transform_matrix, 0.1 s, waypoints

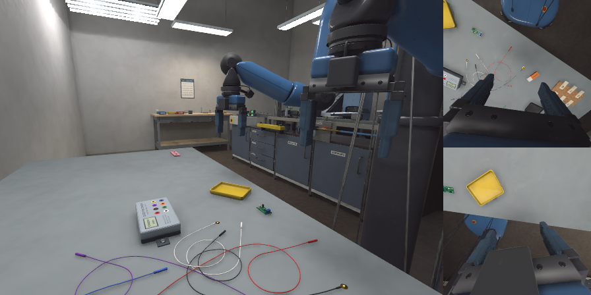R 305 -452 177, 0 -1 -100, 0 -100 1, 94. L 513 -41 215, 0 -1 -100, 0 100 -1, 94. Base. Camera 861 47 271, -70 -68 -20, -70 72 1
right matrix: 1.000 0.001 0.001 0.305 0.001 -1.000 -0.009 -0.452 0.001 0.009 -1.000 0.177; gripper: 0.094
left matrix: -1.000 0.000 0.001 0.513 0.000 1.000 -0.007 -0.041 -0.001 -0.007 -1.000 0.215; gripper: 0.094
base: 0.000 0.000 0.000

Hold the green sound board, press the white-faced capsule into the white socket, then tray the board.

right matrix: 1.000 0.001 0.000 0.307 0.001 -1.000 -0.002 -0.458 0.000 0.002 -1.000 0.173
left matrix: -1.000 0.000 0.000 0.514 0.000 1.000 0.000 -0.047 0.000 0.000 -1.000 0.214
base: 0.019 -0.088 -0.078
